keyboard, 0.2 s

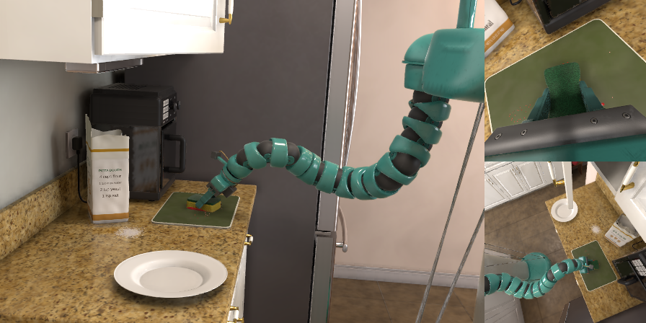R -98 518 1698, -61 75 26, 39 0 92, 52. Camera 545, 1 22 98, 100 -5 0

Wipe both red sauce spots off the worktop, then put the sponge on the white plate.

> d5 s23 x1
